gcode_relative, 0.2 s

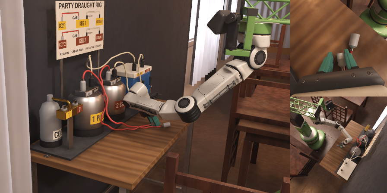R 752 -154 19, -39 -36 -85, -68 73 0, 38. Camera 591 1581 696, 12 -95 -29, -99 -14 6

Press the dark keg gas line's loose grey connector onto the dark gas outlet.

G91 G1 X8.2 Y7.6 Z-0.3
